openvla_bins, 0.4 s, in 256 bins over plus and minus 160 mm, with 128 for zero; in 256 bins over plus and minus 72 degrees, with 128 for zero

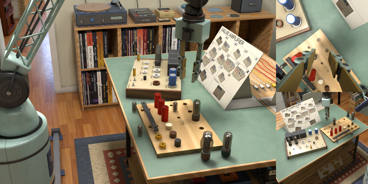R 217 -74 1534, -1 89 46, 83 26 -49, 43. Camera 809, 0 -89 -45

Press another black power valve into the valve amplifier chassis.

144 166 79 128 128 128 63
